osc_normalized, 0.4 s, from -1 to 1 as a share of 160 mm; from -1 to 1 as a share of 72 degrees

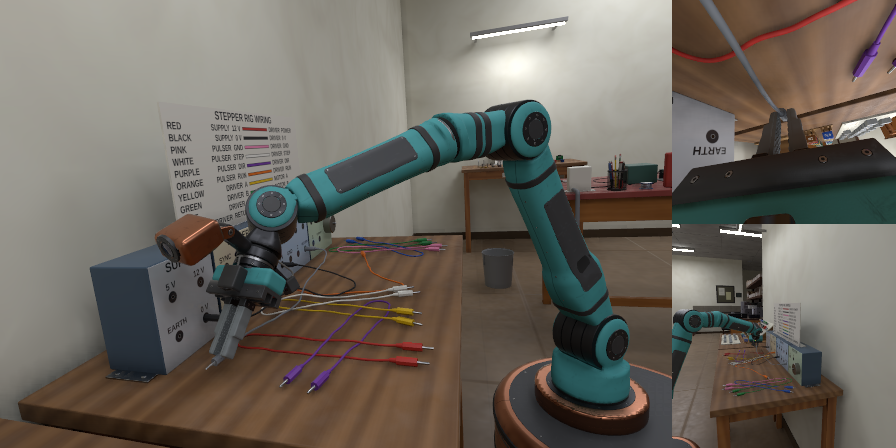R 468 826 43, -8 66 -75, -99 -11 0, 11. Camera 3 1161 310, 58 -80 -18, -81 -57 -9

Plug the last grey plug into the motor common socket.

[0.158, -0.490, 0.210, -0.019, -0.003, -0.209, 1.00]
